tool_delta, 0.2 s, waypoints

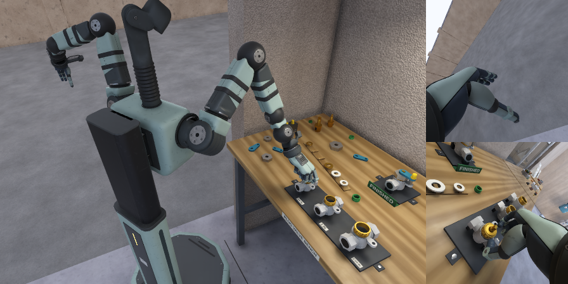R 296 738 762, 8 99 6, 60 0 -80, 21, tips 14 16 90, 14 63 91, 6 36 62, -8 34 55. L -718 491 1242, -2 100 2, 56 2 -83, 81, tips 13 10 103, 18 -89 104, 3 -89 105, -11 -90 102. Base. Camera 810, -4 58 81, 100 7 0

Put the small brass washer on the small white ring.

R495492499500500500501t500500501i500500500m500500500r500500500 L500500500 B500500500
